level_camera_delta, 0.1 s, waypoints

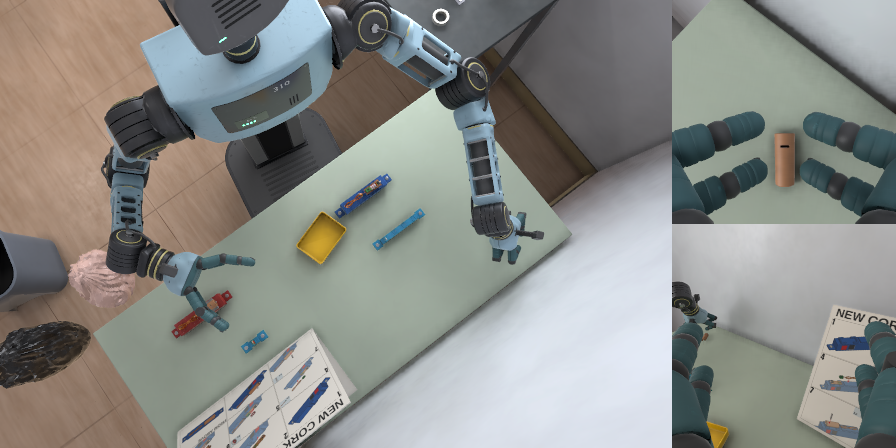R -198 890 -12, 93 9 -36, -36 -4 -93, 112, tips 19 -66 131, 19 66 131, -19 66 131, -19 -66 131. L 456 1176 116, 53 83 -14, -26 0 -97, 22, tips 19 19 109, 19 -19 109, -19 -19 109, -19 19 109. Base. Camera 1221, 0 99 14, 100 0 0

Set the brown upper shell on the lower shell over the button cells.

R499500500500500500500r500500500 L502507499500500499499t500500500i500500500m500499500r500501500 B501500500
